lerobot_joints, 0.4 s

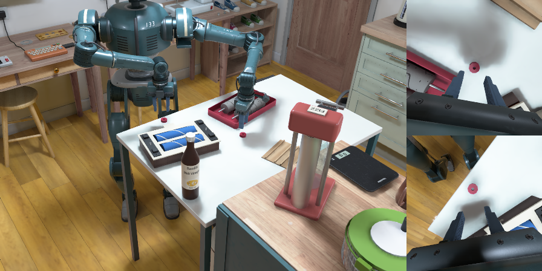R joints 95 -3 -105 102 -89 74 -69, 305 94 92, 0 0 -100, 11 99 0, 44. L joints 52 77 -61 98 -99 83 80, 414 444 68, 1 -1 -100, 87 -50 1, 44. Torso joints 405. Base. Camera 1961 92 1099, -81 9 -57, 10 99 2
{"right_j1.pos": 94.6, "right_j2.pos": -3.3, "right_j3.pos": -104.7, "right_j4.pos": 101.9, "right_j5.pos": -88.6, "right_j6.pos": 74.2, "right_j7.pos": -69.3, "right_grip.pos": 40, "left_j1.pos": 52.3, "left_j2.pos": 76.8, "left_j3.pos": -61.0, "left_j4.pos": 98.0, "left_j5.pos": -98.8, "left_j6.pos": 82.8, "left_j7.pos": 79.6, "left_grip.pos": 40, "t1.pos": 405.3, "forward.pos": 0.0, "left.pos": 0.0, "turn_left.pos": 0.0}

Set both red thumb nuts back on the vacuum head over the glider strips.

{"right_j1.pos": 90.9, "right_j2.pos": -7.0, "right_j3.pos": -108.6, "right_j4.pos": 103.6, "right_j5.pos": -93.3, "right_j6.pos": 71.1, "right_j7.pos": -58.2, "right_grip.pos": 40, "left_j1.pos": 50.7, "left_j2.pos": 76.4, "left_j3.pos": -61.7, "left_j4.pos": 97.1, "left_j5.pos": -100.0, "left_j6.pos": 80.4, "left_j7.pos": 79.9, "left_grip.pos": 40, "t1.pos": 405.3, "forward.pos": 0.0, "left.pos": 0.0, "turn_left.pos": 0.0}
